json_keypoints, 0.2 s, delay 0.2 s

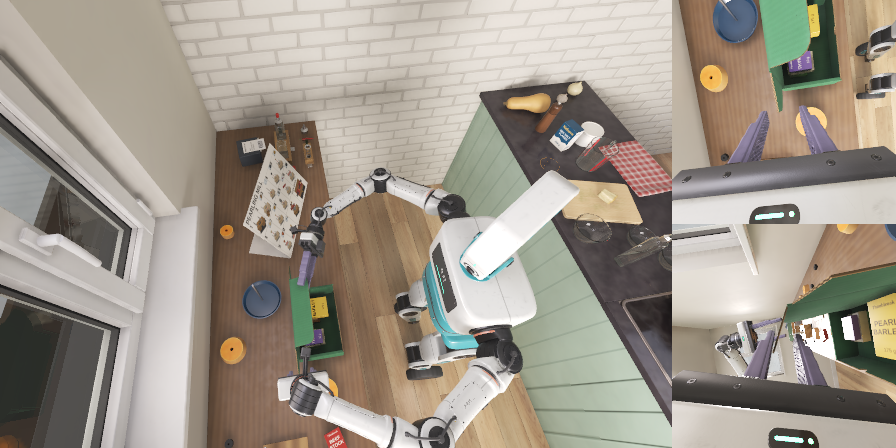R 587 -57 252, 26 96 -10, -31 -2 -95, 32. L 605 225 243, 11 -27 -96, -99 -7 -9, 52. Base. Camera 513 319 1306, -5 -50 -87, -100 9 0
{"right": {"points": [556.1, -172.5, 264.0, 595.5, -56.8, 276.1, 579.4, -57.8, 227.0]}, "left": {"points": [592.1, 257.5, 358.3, 569.2, 222.7, 240.2, 640.5, 227.9, 246.6]}, "base": [0.0, 0.0, 0.000]}

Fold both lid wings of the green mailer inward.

{"right": {"points": [549.1, -201.1, 271.5, 584.4, -83.8, 283.7, 569.4, -86.6, 231.1]}, "left": {"points": [592.2, 257.4, 358.2, 569.3, 222.7, 240.1, 640.6, 227.9, 246.6]}, "base": [0.1, 0.0, 0.000]}
